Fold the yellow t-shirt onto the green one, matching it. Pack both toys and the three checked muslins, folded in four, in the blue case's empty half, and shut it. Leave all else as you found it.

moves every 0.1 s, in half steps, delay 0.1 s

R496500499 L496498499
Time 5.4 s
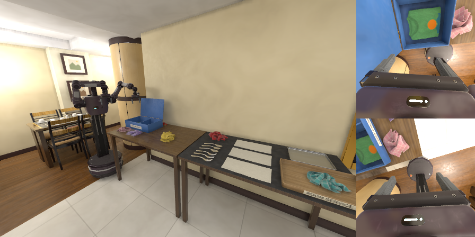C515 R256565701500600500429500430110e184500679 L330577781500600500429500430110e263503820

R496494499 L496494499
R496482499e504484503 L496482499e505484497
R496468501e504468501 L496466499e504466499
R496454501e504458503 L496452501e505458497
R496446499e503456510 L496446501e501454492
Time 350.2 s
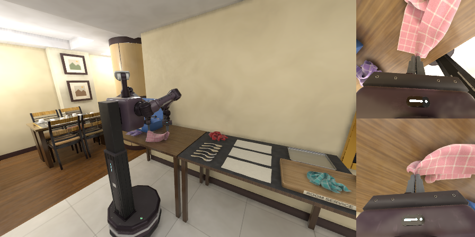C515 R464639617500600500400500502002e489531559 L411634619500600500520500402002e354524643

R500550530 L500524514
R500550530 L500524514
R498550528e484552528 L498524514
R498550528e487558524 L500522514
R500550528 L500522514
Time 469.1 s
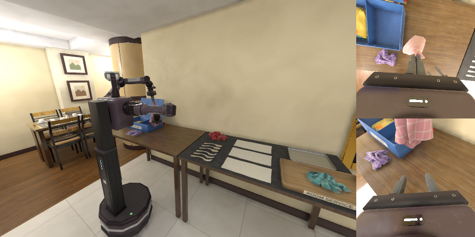C515 R432614622484564575598500520051e479552505 L420557668514598516586496449003e338496631

hold
hold
hold
hold
hold
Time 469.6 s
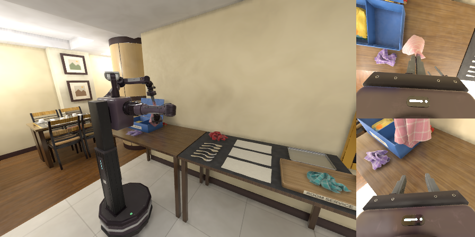C515 R432614622484564575598500520051e479552505 L420557668514598516586496449003e338496631

hold
hold
hold
hold
hold
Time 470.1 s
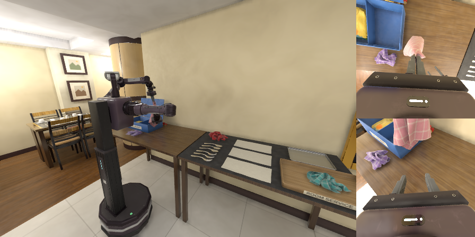C515 R432614622484564575598500520051e479552505 L420557668514598516586496449003e338496631

hold
hold
hold
hold
hold
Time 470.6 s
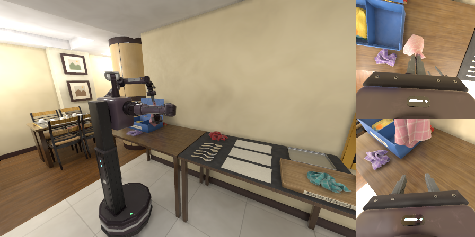C515 R432614622484564575598500520051e479552505 L420557668514598516586496449003e338496631

hold
hold
hold
hold
hold
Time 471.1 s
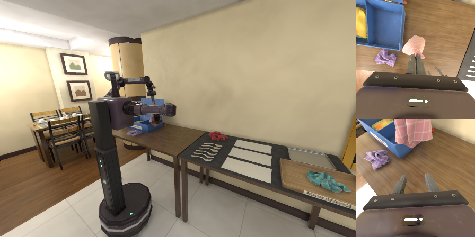C515 R432614622484564575598500520051e479552505 L420557668514598516586496449003e338496631

hold
hold
hold
hold
hold
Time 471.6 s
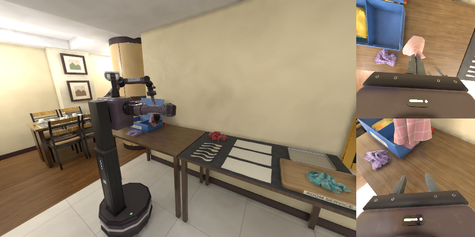C515 R432614622484564575598500520051e479552505 L420557668514598516586496449003e338496631

hold
hold
hold
hold
hold
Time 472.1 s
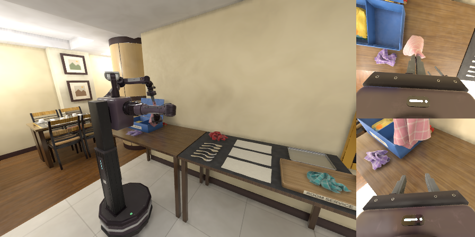C515 R432614622484564575598500520051e479552505 L420557668514598516586496449003e338496631

hold
hold
hold
hold
hold
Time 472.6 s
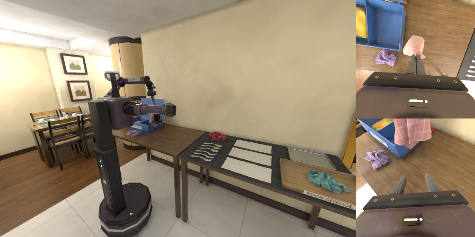C515 R432614622484564575598500520051e479552505 L420557668514598516586496449003e338496631

hold
hold
hold
hold
hold
hold
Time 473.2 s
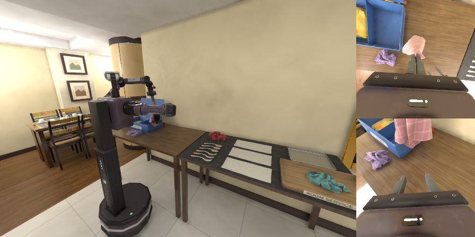C515 R432614622484564575598500520051e479552505 L420557668514598516586496449003e338496631

hold
hold
R484492528502516498496e511492556
R472486555506532499492
R469484566508534499500
R469484564508534499489
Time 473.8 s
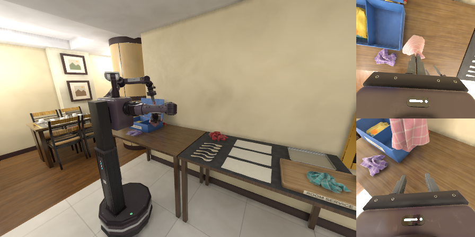C515 R429612630496562579600499505047e481551522 L420557668514598516586497449003e338496631

R470484560508536499500
R470482560510536497496
R470482560510536497500
R470482555508532499500
R479486534506520501500
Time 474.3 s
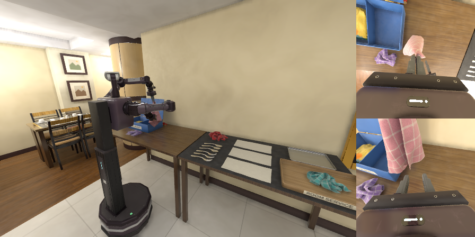C515 R422608647524554581596500472036e472556561 L420557668514598516586496449003e338496631

hold
hold
hold
hold
hold
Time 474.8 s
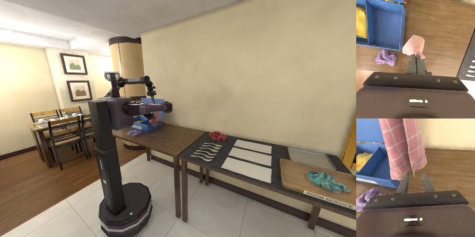C515 R420607650528553580594501467036e470557564 L419557668514598516586496449003e338496631

hold
hold
hold
hold
hold
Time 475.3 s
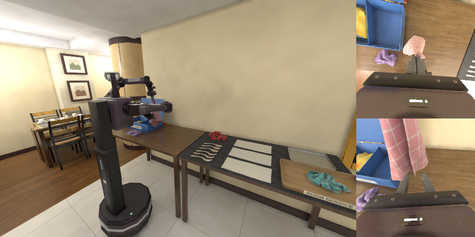C515 R420607650528553580594500467036e470557564 L419557668514598516586496449003e338496631

hold
hold
hold
hold
hold
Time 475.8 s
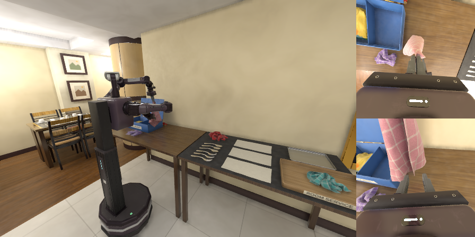C515 R420607650528553580594500467036e470557564 L419557668514598516586496449003e338496631

R498500500
R502508514e500488500
R506514527e500484500
R508516531e500486500
R508518533
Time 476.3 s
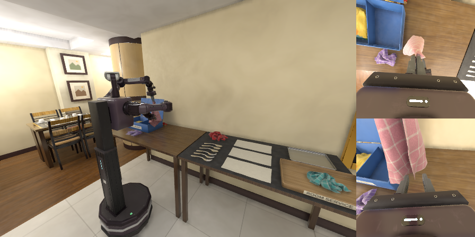C515 R422610656528553580594500466036e470555564 L419557668514598516586496449003e338496631

R508518533
R506516529
R504510517
hold
hold
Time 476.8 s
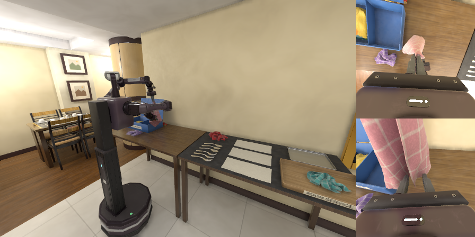C515 R424614662528553580594500467036e469554565 L419557668514598516586496449003e338496631

hold
hold
hold
hold
hold
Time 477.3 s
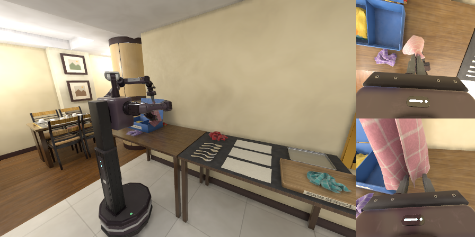C515 R424614662528553580594500467036e469554565 L419557668514598516586496449003e338496631

R499498496
hold
hold
hold
hold
